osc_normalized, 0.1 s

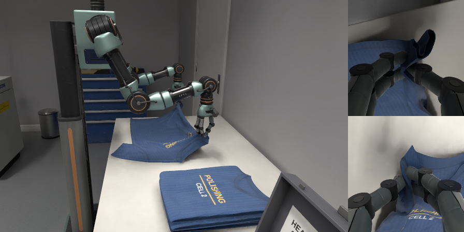R 521 -283 118, 0 0 -100, -95 -33 -1, 0, tips 0 -8 146, 12 6 148, -12 12 146. L 521 287 118, 0 0 -100, 95 -32 0, 0, tips 0 8 145, 12 -5 147, -12 -5 146. Base. Camera 128 -1332 559, 21 93 -31, 98 -22 2

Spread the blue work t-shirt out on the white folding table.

[0.020, -0.003, -0.026, 0.002, 0.011, 0.000, 1.00, 0.000, 0.000, 0.000, 0.000, 0.000, 0.000, 0.000, 0.000, 0.000, 0.016, -0.002, -0.026, 0.003, 0.011, 0.000, 1.00, 0.000, 0.000, 0.000, 0.000, 0.000, 0.000, 0.000, 0.000, 0.000, 0.000, 0.000, 0.000]
